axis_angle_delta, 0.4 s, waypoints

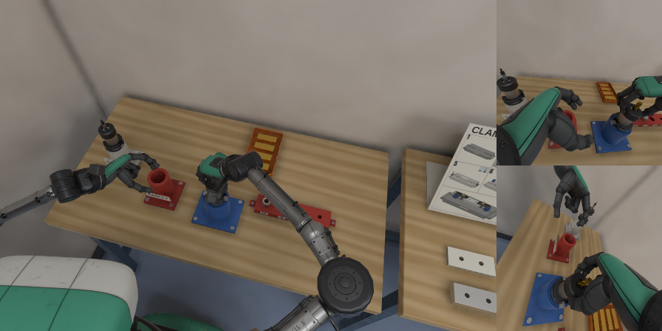R 518 -67 195, 1 0 -100, 41 91 1, 43, tips 12 16 124, 24 74 125, 6 74 125, -10 41 58, -21 40 53. L 481 104 223, 14 -70 -70, -98 -20 0, 62, tips 15 -9 124, 24 -85 125, 6 -85 125, -10 -40 66, -21 -40 60. Base. Camera 94 -269 1046, 51 12 -85, 25 -97 1

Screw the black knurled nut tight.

right position: 0.0 0.3 0.3; rotation: 0.03 0.01 -1.00 37.8; gripper: 2.9; thumb: 0.5 1.7 -0.3; index: -0.1 -0.7 -0.1; middle: 0.0 -0.6 -0.2; ring: 0.0 0.1 -0.1; little: 0.0 0.1 -0.1
left position: -0.1 0.1 0.1; rotation: 0.17 -0.91 -0.37 0.2; gripper: 6.2; thumb: 0.0 0.0 0.0; index: 0.0 0.0 0.0; middle: 0.0 0.0 0.0; ring: 0.0 0.0 0.0; little: 0.0 0.0 -0.1
base: 0.0 0.0 0.0
